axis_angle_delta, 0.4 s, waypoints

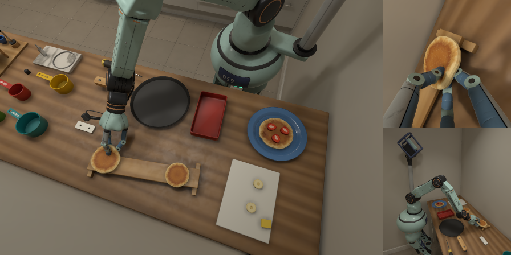R 620 -252 41, 75 12 -65, -64 -10 -76, 2, tips 0 -12 149, 6 4 150, -7 5 149. Base. Camera 656 128 723, -33 -22 -92, -48 88 -4

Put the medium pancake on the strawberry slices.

position: 0.1 0.0 0.4; gripper: 0.0; thumb: 0.0 0.8 -0.3; index: -0.7 -0.5 -0.4; middle: 0.5 -0.4 -0.3
base: 0.0 0.0 0.0
